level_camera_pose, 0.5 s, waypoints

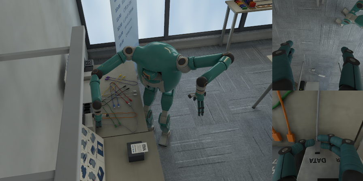R -373 1540 1242, -9 100 1, 12 2 -99, 9, tips 0 -15 130, 12 8 130, -12 14 131. L 380 1317 1202, 0 100 -1, -12 1 99, 126, tips 0 75 145, 12 -74 147, -12 -74 147. Base. Camera 2312, -3 69 73, 100 5 0
R407885560491600501512502401009t500500500i500500500m500500500 L595829551500600499488501599126t500500500i500500500m500500500 B500500500

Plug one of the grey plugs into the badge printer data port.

R407884561493600498513499401000t500510494i500492496m500490495
